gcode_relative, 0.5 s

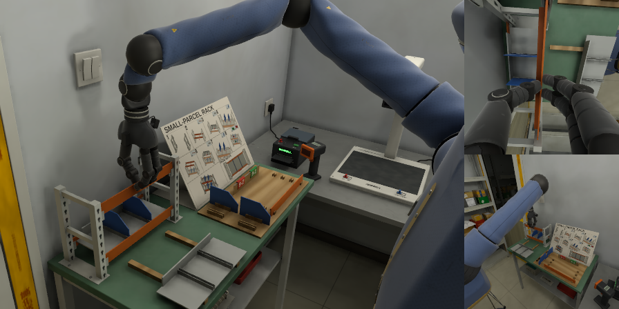R 817 73 211, 1 0 -100, -100 -1 -1, 0, tips 0 -11 176, 15 9 177, -15 9 177. Base. Camera 150 787 769, 43 -79 -44, -86 -50 6

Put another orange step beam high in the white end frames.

G91 G1 X-0.5 Y-0.3 Z-10.8 A0.1 B0.1 C0.0 S0.0
M100 (thumb) 0.0 -8.2 4.5
M100 (index) 0.0 6.3 2.8
M100 (middle) 0.0 5.9 2.4
